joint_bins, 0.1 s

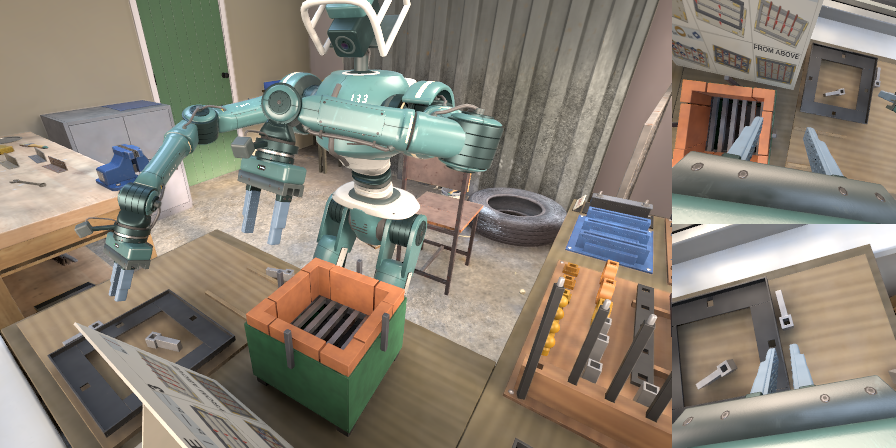R joints 88 15 -113 49 -94 49 -139, 703 -152 87, 46 1 -89, 1 -100 0, 18. L joints 98 39 -83 97 -102 89 -123, 549 167 279, 38 1 -92, 0 -100 -2, 57. Torso joints 423. Base. Camera 874 600 574, -68 -56 -48, -63 78 -2

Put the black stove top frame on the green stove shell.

128 128 128 128 128 128 128 42 124 117 125 112 122 121 124 50 128 128 128 128
